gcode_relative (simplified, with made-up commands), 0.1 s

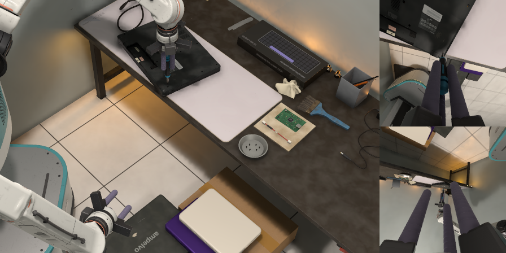R 472 -185 160, 22 79 -57, -70 -28 -66, 48. L 589 370 139, 0 0 -100, 96 -29 0, 17. Camera 648 -1043 1582, 1 62 -78, 100 2 3

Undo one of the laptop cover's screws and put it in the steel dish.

T2 G91 G1 X-0.1 Y1.2 Z-0.3 A-0.3 B-0.4 C-0.7 S0.3
